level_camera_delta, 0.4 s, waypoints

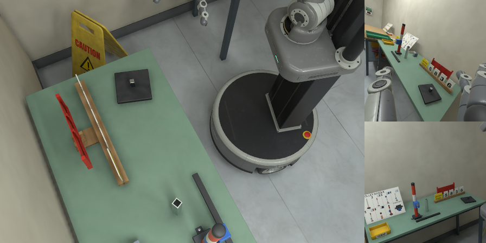R 19 1021 879, -30 7 -95, -92 -30 27, 152, tips 0 -93 176, 30 124 158, 0 90 178, -30 124 158. Base. Camera 1310, 2 92 40, 100 -2 0

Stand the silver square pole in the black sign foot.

R500500500t500501500i500500499r500500499 B511500500
